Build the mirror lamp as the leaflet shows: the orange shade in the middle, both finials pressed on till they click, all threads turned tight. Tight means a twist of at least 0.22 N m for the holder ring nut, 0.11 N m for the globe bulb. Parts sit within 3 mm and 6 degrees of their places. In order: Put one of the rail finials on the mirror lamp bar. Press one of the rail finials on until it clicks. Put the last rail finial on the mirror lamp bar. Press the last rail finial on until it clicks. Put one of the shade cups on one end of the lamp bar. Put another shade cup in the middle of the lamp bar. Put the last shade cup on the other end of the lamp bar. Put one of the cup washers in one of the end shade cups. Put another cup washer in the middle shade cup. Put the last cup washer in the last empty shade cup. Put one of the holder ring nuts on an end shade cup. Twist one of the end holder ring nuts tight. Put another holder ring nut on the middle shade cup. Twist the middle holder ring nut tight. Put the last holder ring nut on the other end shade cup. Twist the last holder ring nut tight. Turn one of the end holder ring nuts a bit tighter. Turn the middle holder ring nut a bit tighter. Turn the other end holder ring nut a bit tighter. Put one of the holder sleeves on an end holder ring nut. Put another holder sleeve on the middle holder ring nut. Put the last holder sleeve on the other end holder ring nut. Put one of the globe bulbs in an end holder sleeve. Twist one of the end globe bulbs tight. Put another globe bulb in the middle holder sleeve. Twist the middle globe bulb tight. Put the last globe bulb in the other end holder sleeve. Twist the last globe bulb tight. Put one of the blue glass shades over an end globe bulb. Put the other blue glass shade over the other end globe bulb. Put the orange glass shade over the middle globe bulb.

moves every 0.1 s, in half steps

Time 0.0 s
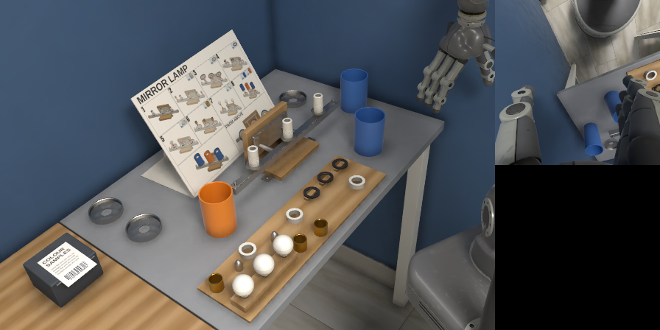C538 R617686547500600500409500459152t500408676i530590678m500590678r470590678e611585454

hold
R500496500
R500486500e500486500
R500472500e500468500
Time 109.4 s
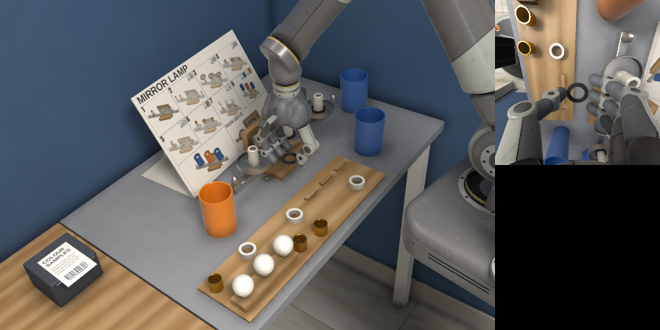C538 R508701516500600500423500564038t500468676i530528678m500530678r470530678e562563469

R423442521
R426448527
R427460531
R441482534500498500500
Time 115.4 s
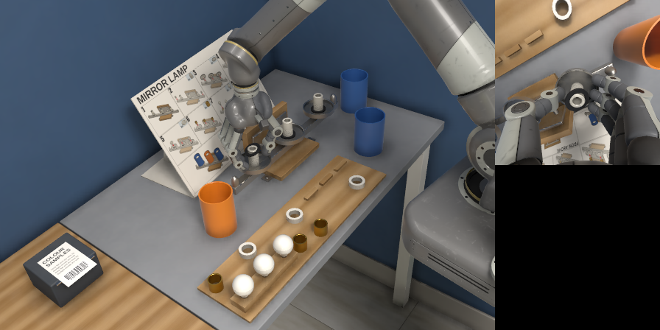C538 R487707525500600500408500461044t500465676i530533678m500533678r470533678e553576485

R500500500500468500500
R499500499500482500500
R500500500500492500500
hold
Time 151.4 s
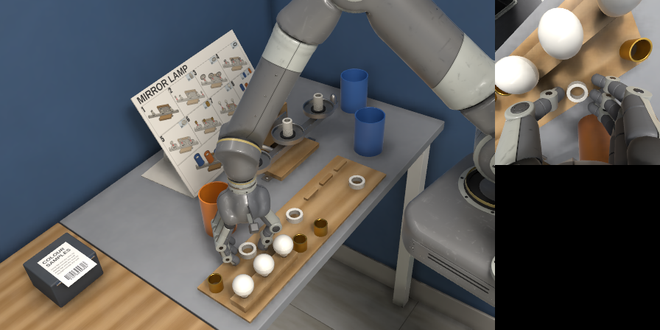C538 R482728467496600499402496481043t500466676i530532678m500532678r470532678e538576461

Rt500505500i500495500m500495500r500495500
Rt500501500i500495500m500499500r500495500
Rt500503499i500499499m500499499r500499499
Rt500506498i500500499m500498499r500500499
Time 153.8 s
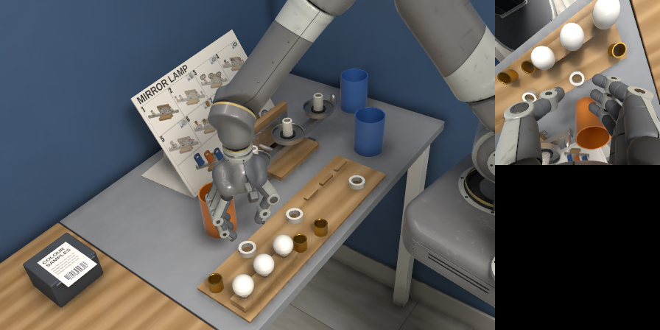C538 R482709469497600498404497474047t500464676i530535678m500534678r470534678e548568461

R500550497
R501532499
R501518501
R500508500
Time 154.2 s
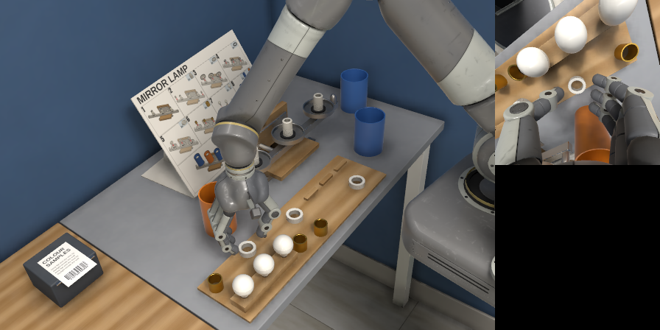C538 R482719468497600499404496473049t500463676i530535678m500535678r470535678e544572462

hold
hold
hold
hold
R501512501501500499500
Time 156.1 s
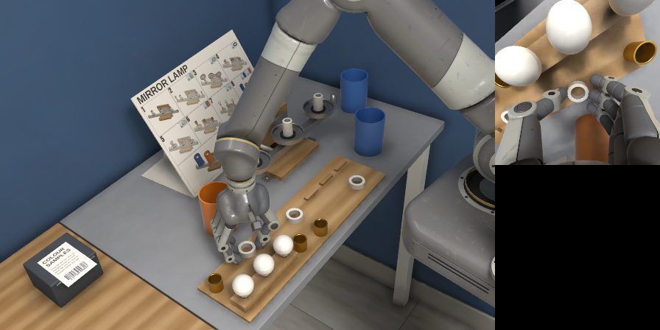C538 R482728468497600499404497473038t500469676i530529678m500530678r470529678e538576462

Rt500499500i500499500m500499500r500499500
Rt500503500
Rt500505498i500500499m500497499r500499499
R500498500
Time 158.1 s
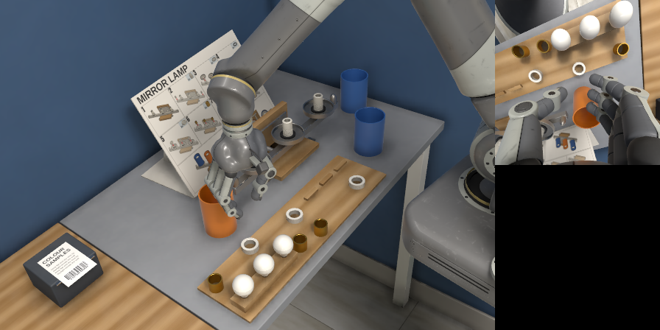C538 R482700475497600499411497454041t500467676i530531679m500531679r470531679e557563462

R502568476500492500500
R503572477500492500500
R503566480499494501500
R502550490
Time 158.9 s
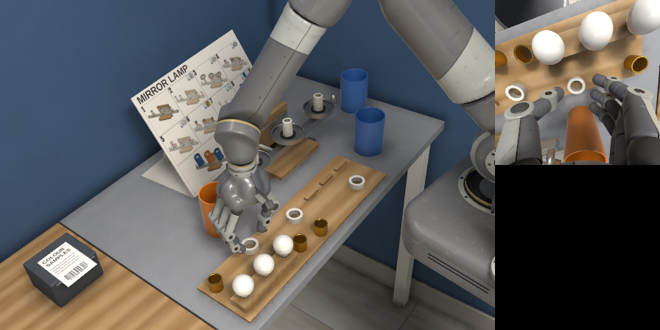C538 R483720470497600498414496450048t500463676i530535679m500535679r470535678e545572466

hold
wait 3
R501514501
R501526501
R500532500
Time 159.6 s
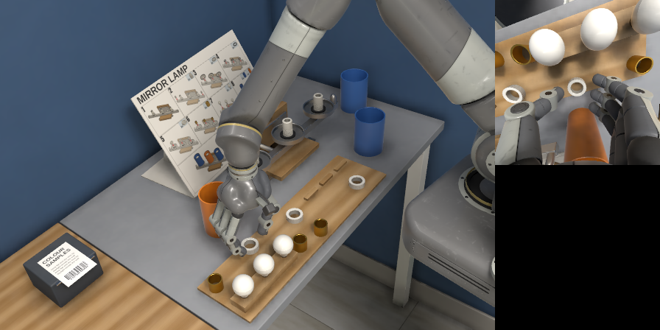C538 R483722470497600498414496450048t500463676i530535679m500535679r470535678e543574466

R500528500
R501522501
R501514501
hold
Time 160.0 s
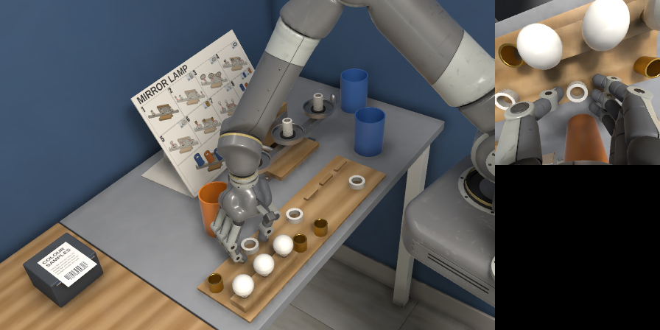C538 R483728470497600498414496450048t500463676i530535679m500535679r470535678e540577467

hold
Rt500505500i500495500m500495500r500495500
Ri500494500m500494500r500494500
Rt500506500i500494500m500494500r500494500
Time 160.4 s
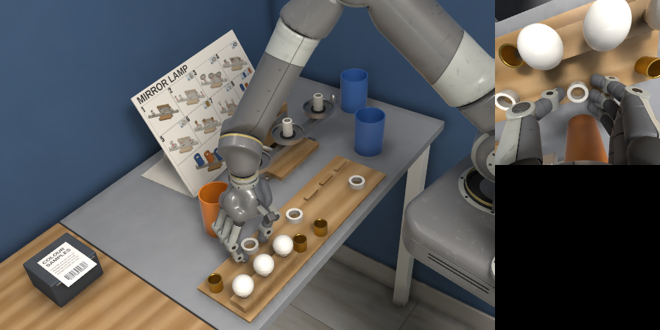C538 R483728470497600498414497450041t500466676i530531679m500530679r470531678e540576467

Rt500506500i500494500m500494500r500494500
Rt500506500r500495500
Rt500502499i500499499m500498499r500499499
Rt500504498i500499499m500497498r500499499
Rt500506498i500498499m500496498r500499499
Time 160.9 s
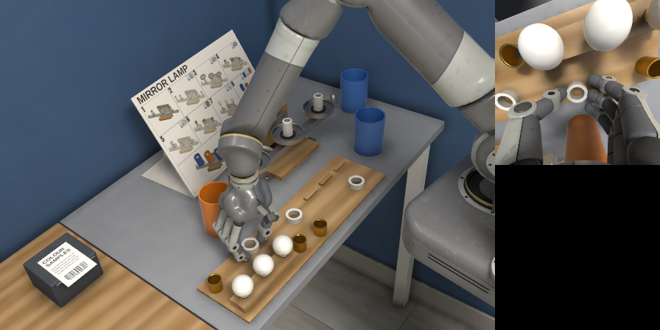C538 R483728470497600498414496450036t500469676i530526678m500528678r470526678e540576467

hold
Rm500495499
Rm500494499r500499500
Ri500499500
Rm500493499r500499500
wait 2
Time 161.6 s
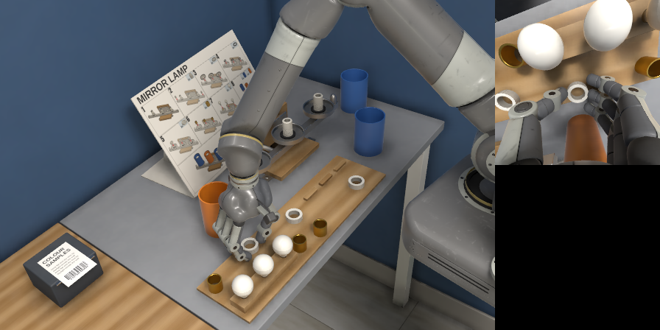C538 R483728470497600498414496450035t500470676i530524677m500529679r470524677e540577467

R500490500
R500476500
R500458500
R500442500
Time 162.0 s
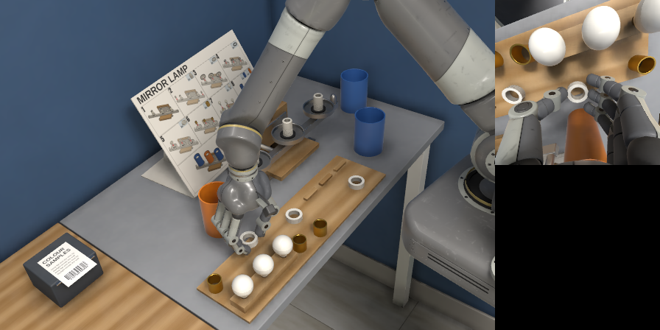C538 R483721470497600498414496450035t500470676i530524677m500529679r470524677e543573466

R500422500
R501406504501498499500
R502404520501488499500
R503414541499476499500
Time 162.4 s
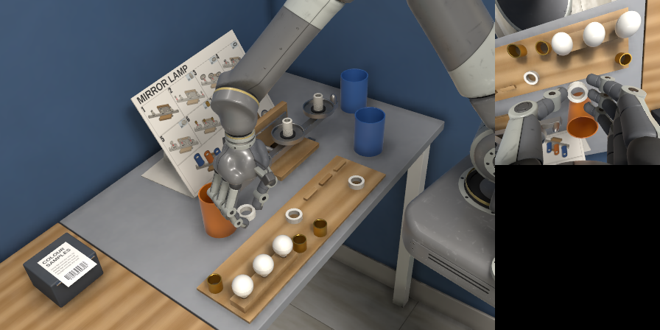C538 R483701473497600499417497444035t500470676i530524677m500529679r470524677e555564463

R504442571499462499500
R506470593500450500500
R506486602500446500500
R508492603499444499500
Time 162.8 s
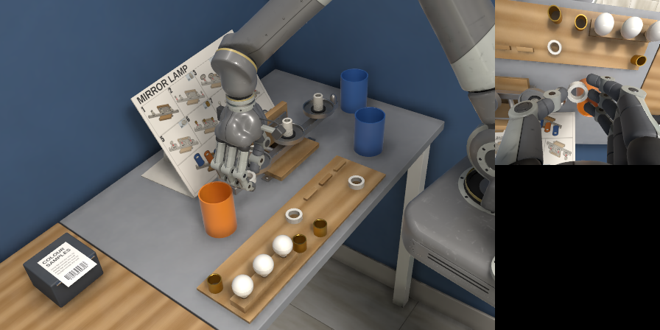C538 R485694493498600497444496417035t500470676i530524677m500529679r470524677e561564471

R509492605501442499500
R508492603500444500500
R508492598500446500500
R508496592500448500500
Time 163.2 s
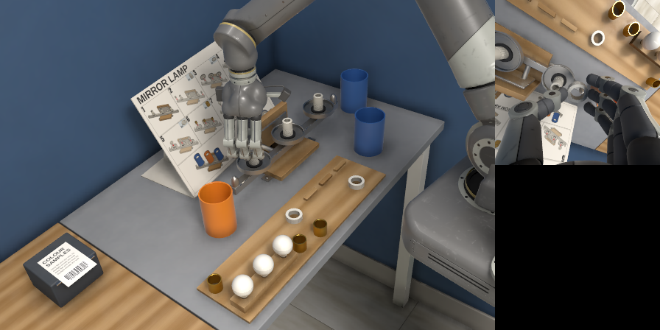C538 R487692516499600496484496401035t500470676i530524677m500529679r470524677e563569484

R506502572501460501500
R503508550501474501500
R501510524501486499500
R501512507501494499500
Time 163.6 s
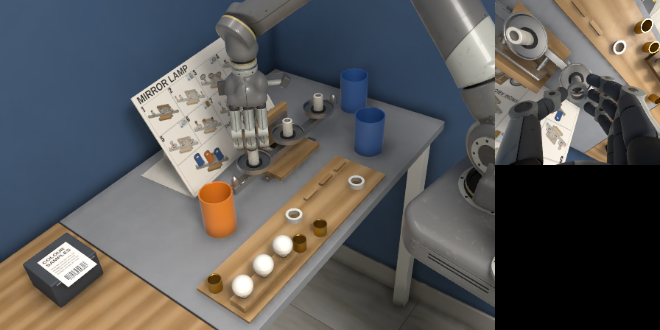C538 R487694525500600496502496400035t500470676i530524677m500529679r470524677e563573491

hold
hold
R500500500
hold
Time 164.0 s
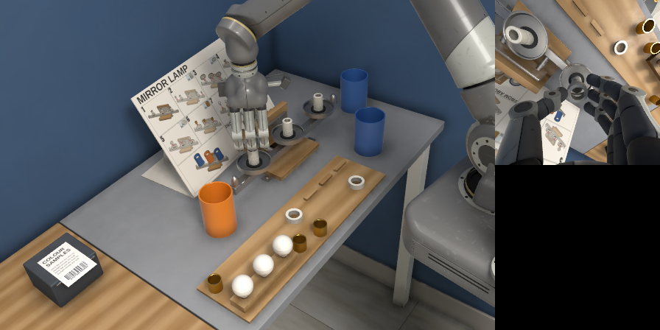C538 R487695525500600496502496400035t500470676i530524677m500529679r470524677e563574491

hold
hold
R501506501
R501512501
R503518500
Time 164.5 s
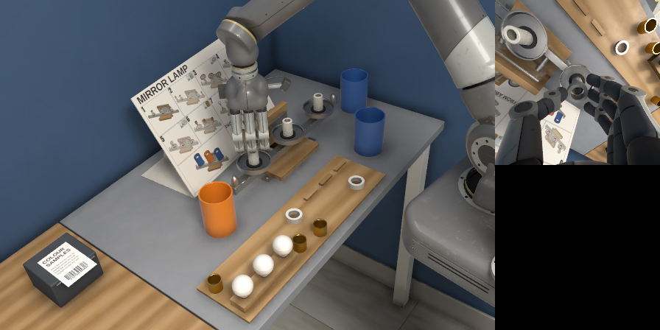C538 R488697526500600496502496400035t500470676i530524677m500529679r470524677e563574492

R501518499
R500512500501500501500
R500508500
Ri500499500m500492498r500499500
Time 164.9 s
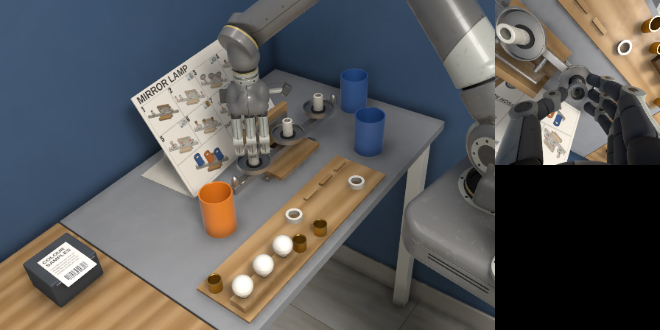C538 R488699525500600497502497400035t500470676i530524677m500529679r470524677e562575492

hold
hold
R500512500t500507498i500498499m500491497r500498499
R500524500t500508498m500490497
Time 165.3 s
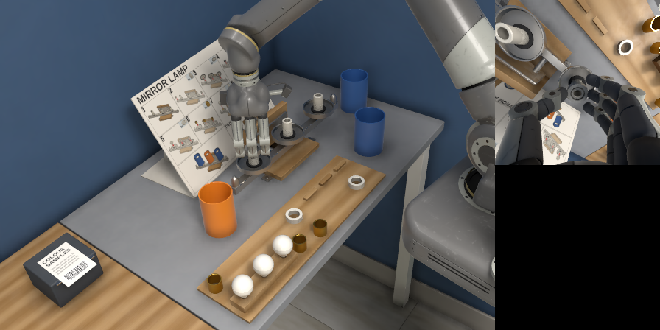C538 R488701525500600497502497400035t500470675i530522677m500528678r470523677e562576493

R500528500
R501526501t500508498r500499500
R501520501
R501512499500502500500
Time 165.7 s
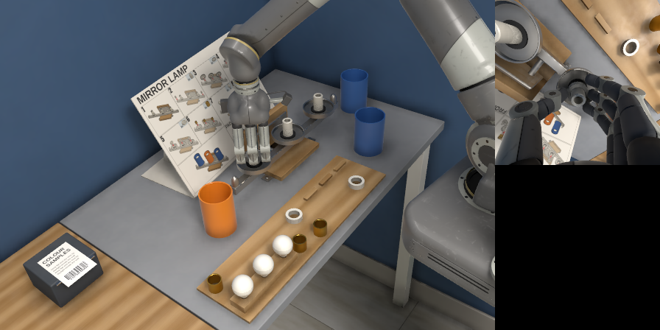C538 R488706526500600497502497400035t500471675i530522677m500529678r470522677e560578494

R501506499500516500500
R500502500500534500500
R500502500500566500500
R503502500500594500500
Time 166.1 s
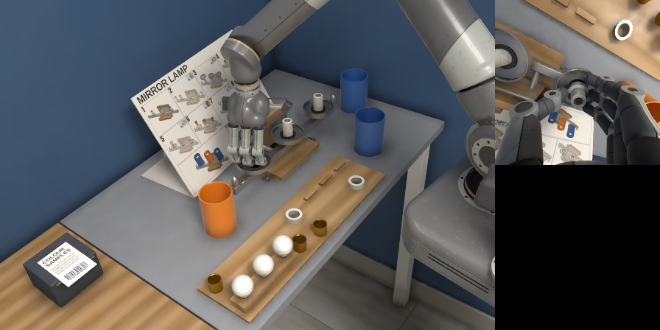C538 R487707526499600497464497407035t500471675i530522677m500529678r470522677e559578493

R501502499500604500500
R501502499500606500500e478488463
R501502499500608500500
R501502499500608500500
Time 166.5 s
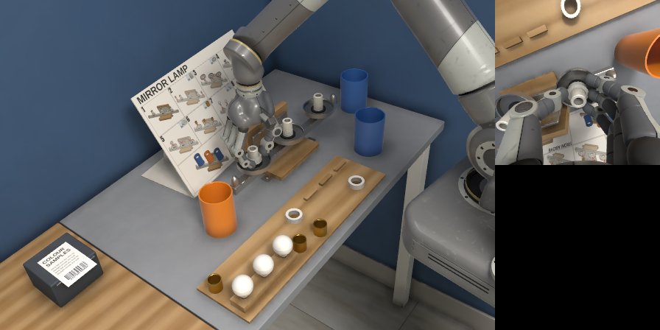C538 R488707525497600499407496464035t500471675i530522677m500529678r470522677e554575485

R500502500500606500500
R500502500500606500500
R500502500501608499500
R500502500501606499500
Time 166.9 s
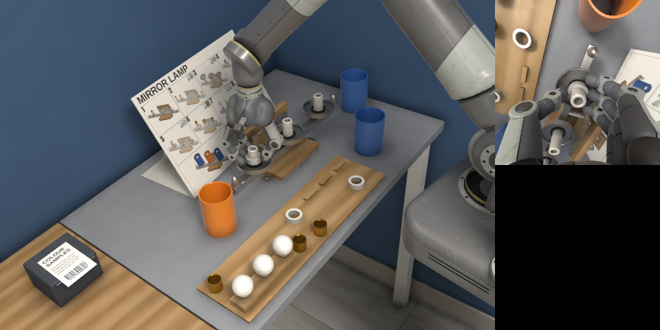C538 R488707525497600502406497535035t500471675i530522677m500529678r470522677e549574478

R501502501500606500500
R501500501500608500500
R500502503500606500500
R501502501500606500500
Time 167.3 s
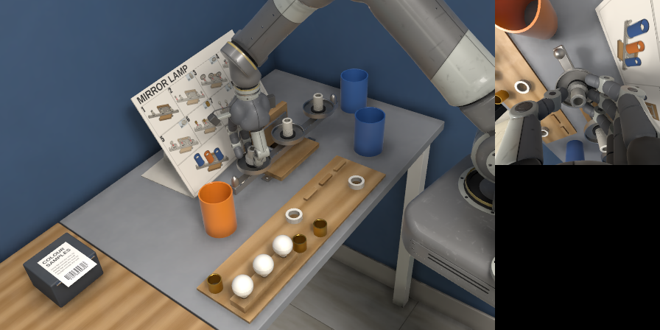C538 R487707525499600503472497596035t500471676i530522677m500529678r470522677e543575470

R501500501500608500500
R501500501500608500500
R501500501500606500500
R503502503499606499500
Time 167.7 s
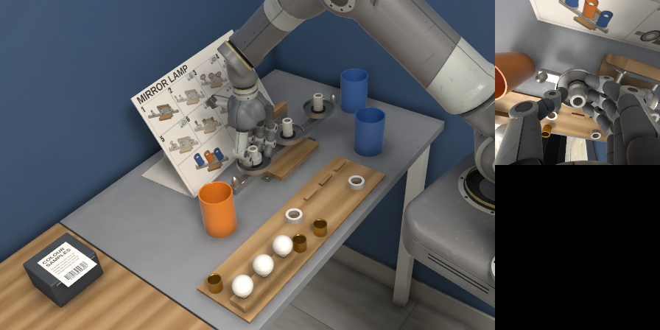C538 R487707525501600503552497585035t500470676i530522677m500528678r470522677e537578463

R503502503499608499500
R503500503501608499500
R501500501501606499500e467526465
R501500501500606500500
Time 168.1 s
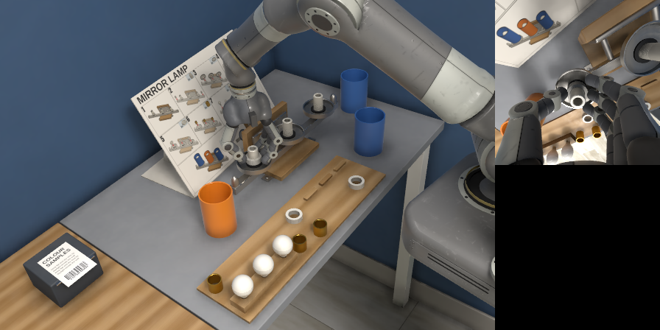C538 R487707525503600500598497519035t500470676i530522677m500528678r470522677e530583456

R504502502500606500500
R503500500500598500500
R501500501500560500500
R503500500500520500500
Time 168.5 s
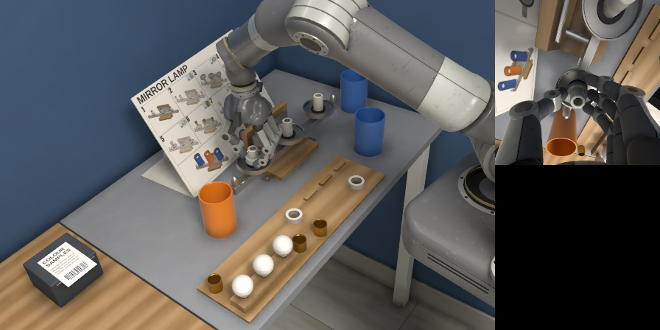C538 R487707525503600499592497462035t500470676i530522677m500528678r470522677e525588451

R503500500
hold
Rt500507498m500493498
R503498500499496499500t500502499m500498499
R503496500499490499500t500499500i500501500m500501500r500501500
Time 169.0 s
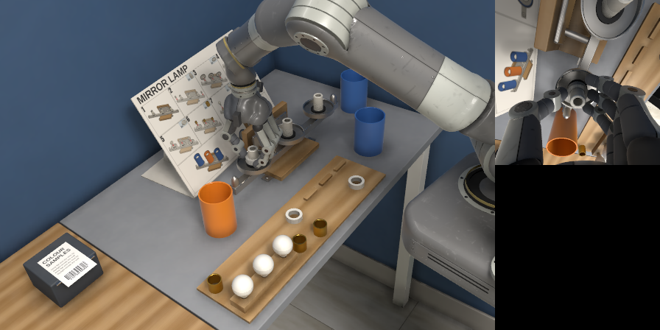C538 R487707525503600498593497462035t500469676i530522677m500528678r470522677e525588451

R500498500500474500500t500498500i500502500m500502500r500502500
R500498500500456500500t500497500i500504500m500504500r500504500
R501500499500430500500t500497500i500504500m500504500r500504500
R500500500500406500500t500497500m500502500
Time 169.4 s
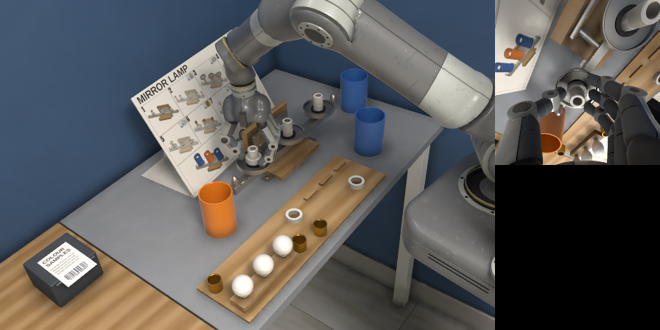C538 R487707525503600499599496487041t500467676i530524677m500531678r470524677e527585454

R500500497500396500500i500503500m500501500r500503500
R501498499500396500500t500501500i500505501r500505501
R500498500500396500500t500501500i500505501r500505501
R500500500500394500500i500504501r500504501
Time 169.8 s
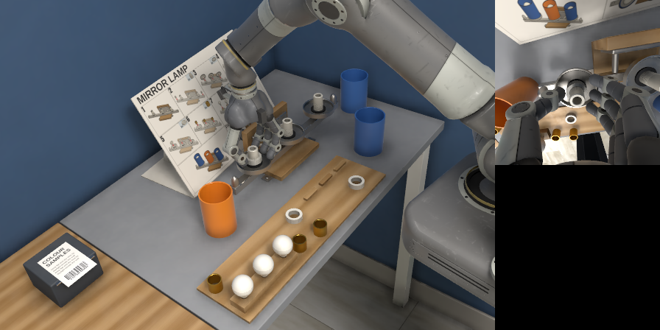C538 R488707525503600502578496562044t500465676i530529677m500532678r470529677e534580460

R500500500500394500500
R500498500499396501500
R503500500499396499500
R501500501500396500500r500501500
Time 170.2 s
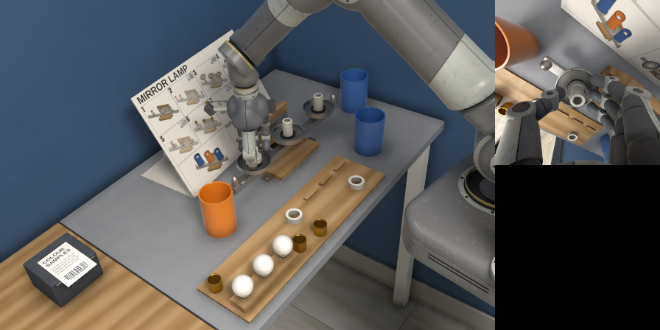C538 R488707525501600504497496600043t500466676i530531678m500532678r470531678e540576467

R500500500500396500500
R500498500500394500500
R501500499499394499500
R503500500499396499500
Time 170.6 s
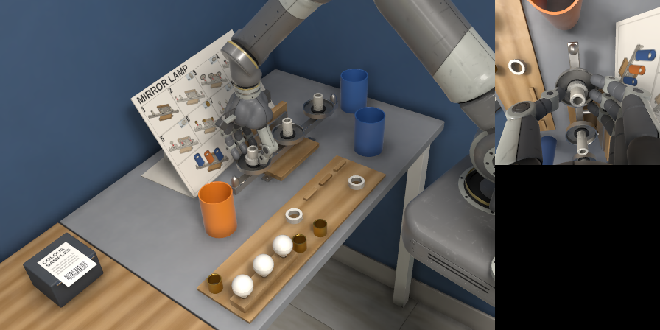C538 R487707525498600503425497566043t500466676i530531678m500532678r470532678e547574474

R501500501499396501500
R501500501499396501500
R500500500500396500500
R499500501500394500500
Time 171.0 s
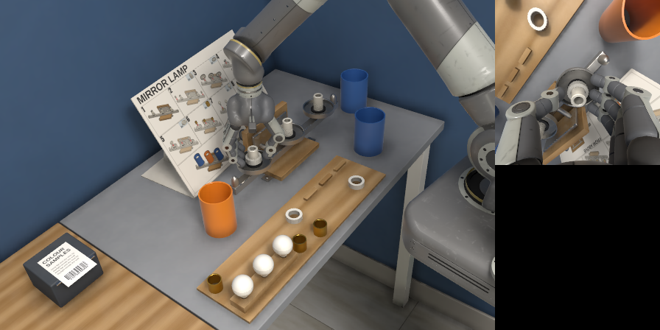C538 R488707525497600500400497491043t500466676i530531678m500532678r470532678e553574482

R500500500500394500500e516508529
R501500501500396500500
R500500500500396500500
R500500500500394500500
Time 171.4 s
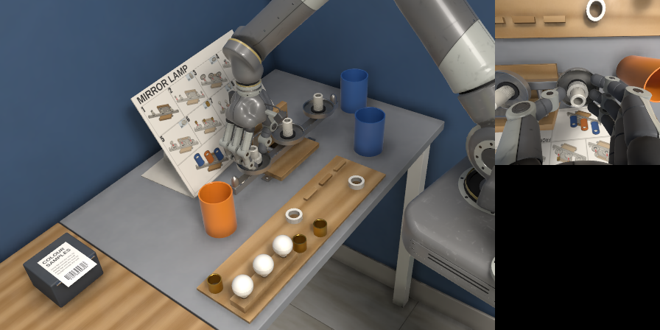C538 R488707525498600498439497421043t500466676i530531678m500532678r470532678e557576489

R499500501500394500500
R500500500499404499500
R500500500500442500500
R500500500500480500500
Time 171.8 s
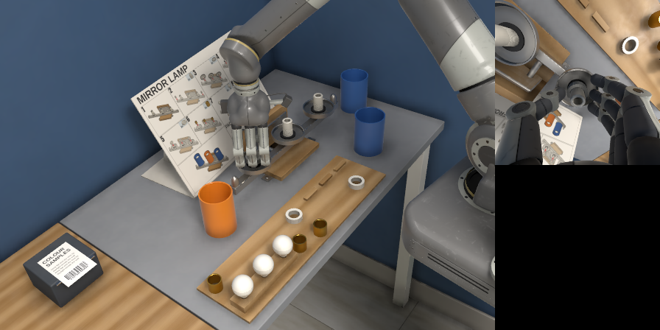C538 R488707526500600497501497400043t500466676i530531678m500532678r470532678e560578494

hold
hold
R500500500500504500500t500504500i500497500m500495500r500496500
R500500500500506500500t500505500i500496500
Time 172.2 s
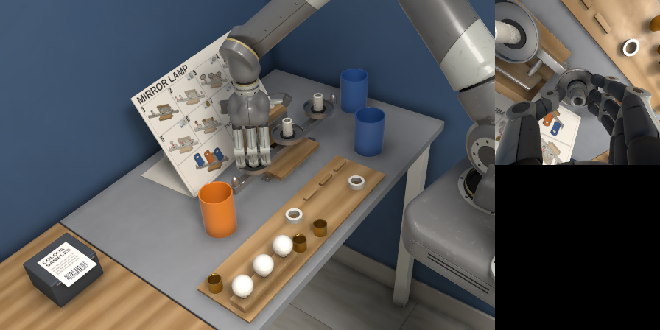C538 R488707525500600497502497400042t500466676i530531678m500532678r470531678e559578494

Rt500505500i500496500m500495500r500496500
R500500500500506500500t500501500i500496500m500495500r500496500
R500500500500518500500t500502499i500501500m500499499r500501500
R500500500500536500500t500505499i500499500m500497499r500499500
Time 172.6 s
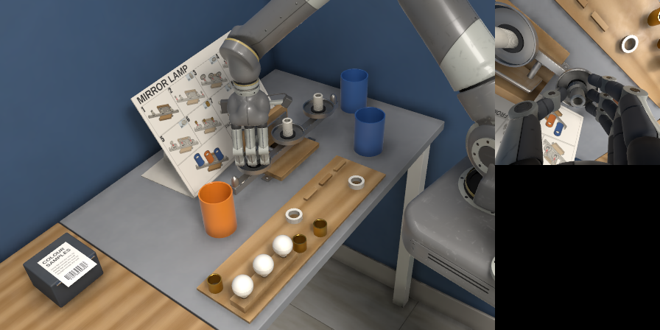C538 R487707525500600497494497400036t500469676i530527678m500529679r470527678e559578494

R500502500500566500500t500509497i500498499m500495498r500498499
R501502499500594500500t500510497i500497499r500496499
R501502499500604500500i500497499m500493498
R500502497500606500500
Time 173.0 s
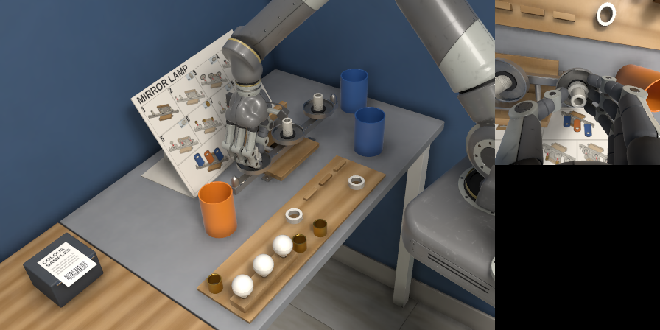C538 R488707526498600497435497424035t500471675i530525677m500529678r470525677e557576489

R499502499500606500500
R499502499500606500500
R499502499500606500500
R500500500500606500500
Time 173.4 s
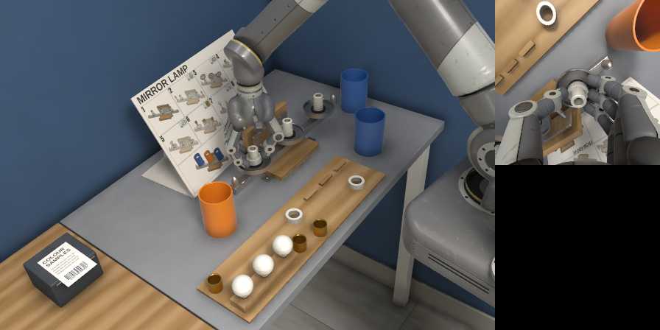C538 R488707525496600500400496497035t500471675i530524677m500529678r470524677e552575482

R499500501501606499500
R499502501501606499500e467500457
R499502501500606500500
R499500501500606500500
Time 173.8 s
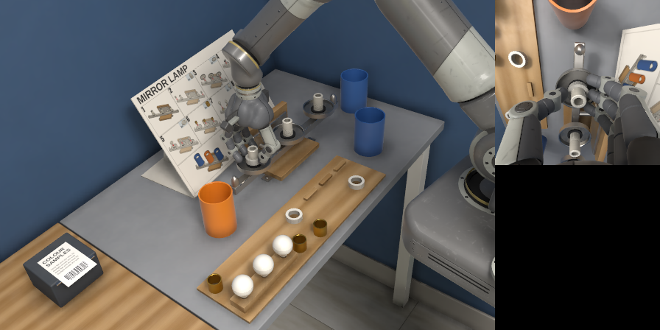C538 R488707525498600502423497563035t500471675i530524677m500529678r470524677e546574474

R500500503500606500500
R500502503501606499500
R500500503501606499500t500508498i500499500m500492499
R501500501500606500500
